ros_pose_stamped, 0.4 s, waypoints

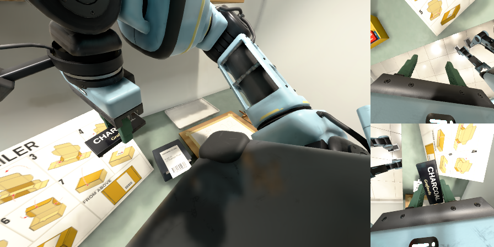R 379 -118 303, 20 1 -98, 98 6 21, 39. L 344 281 283, 21 0 -98, -79 -59 -17, 71. Base. Head -51 43. Camera 163 -65 484, 46 -57 -68, -78 -62 0
right_pose: {position: {x: 0.3792, y: -0.1184, z: 0.3033}, orientation: {x: 0.682, y: 0.724, z: 0.076, w: 0.070}}
right_gripper: {position: 0.0390}
left_pose: {position: {x: 0.3435, y: 0.2809, z: 0.2832}, orientation: {x: -0.886, y: 0.451, z: -0.092, w: 0.048}}
left_gripper: {position: 0.0706}
base: {forward: 0.0000, left: 0.0000, turn_left: 0.000}
head: {pan: -0.896, tilt: 0.745}

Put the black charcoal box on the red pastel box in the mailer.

right_pose: {position: {x: 0.3791, y: -0.1181, z: 0.3034}, orientation: {x: 0.682, y: 0.724, z: 0.076, w: 0.070}}
right_gripper: {position: 0.0362}
left_pose: {position: {x: 0.3435, y: 0.2813, z: 0.2831}, orientation: {x: -0.886, y: 0.451, z: -0.093, w: 0.048}}
base: {forward: 0.0032, left: 0.0339, turn_left: -0.014}
